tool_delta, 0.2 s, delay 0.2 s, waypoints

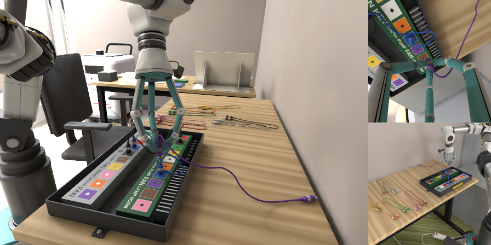R -51 216 415, 8 93 -35, 30 -36 -88, 7, tips 0 -11 198, 11 5 199, -6 3 198. Base. Camera 346, 1 36 93, 100 -2 0

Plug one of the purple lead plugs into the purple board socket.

R495478545497503505502t501514495i476487489m519489491 B500500500
